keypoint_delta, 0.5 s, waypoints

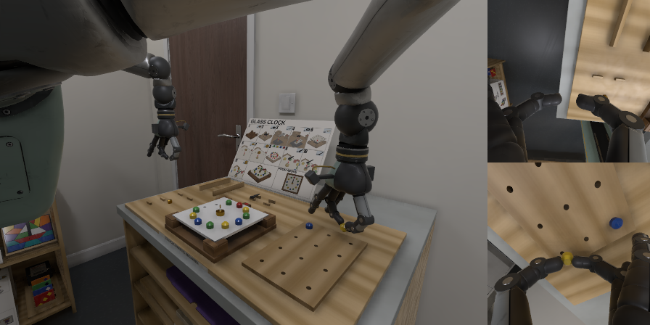R 217 246 460, 0 100 1, -28 -1 96, 11, tips 0 -17 129, 23 90 139, 0 12 131, -23 87 141. L -271 176 826, 0 100 -1, 75 0 -66, 18, tips 0 19 129, 23 -103 129, 0 -17 130, -23 -102 129. Base. Camera 303, 0 22 98, 100 0 0

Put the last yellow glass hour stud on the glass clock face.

R377470559500499512501499490t500503498i500498502m500496497r500505496 L499500501498500502504500496t500500500i500500500m500501500r500499499 B500500500
